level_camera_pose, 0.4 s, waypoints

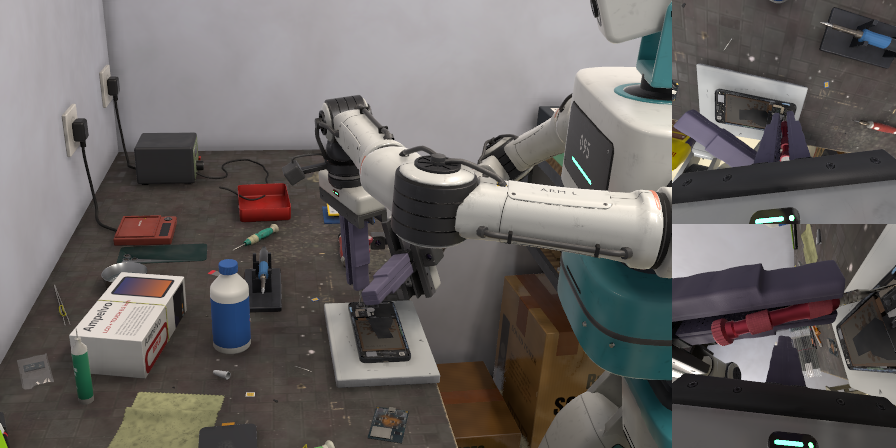R 59 531 955, -46 1 -89, 31 94 -15, 0. L 40 567 1072, 9 100 4, -44 0 90, 11. Base. Camera 646, 0 41 91, 100 -1 0
R515633489454501411531594485000 L510642518509600504456500590011 B500500500

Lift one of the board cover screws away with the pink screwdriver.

L510642518509600504456500590000
